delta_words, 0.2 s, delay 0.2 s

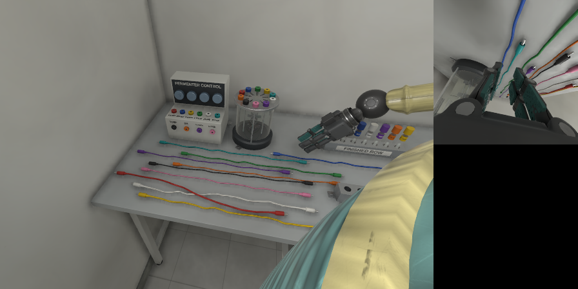R 326 512 592, -62 77 12, -19 0 -98, 26. Base. Camera 602, -1 66 75, 100 1 0

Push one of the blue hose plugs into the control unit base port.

R right 4 down 4 cw 1 tipleft 1 B500500500
